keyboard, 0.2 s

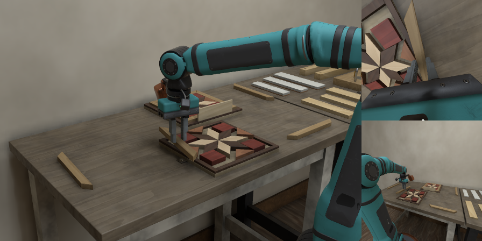R -6 547 1199, 0 100 0, -90 0 -44, 22. Base. Camera 615, 0 38 92, 100 0 0

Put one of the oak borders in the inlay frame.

> d9 f4 s7 q6 x22
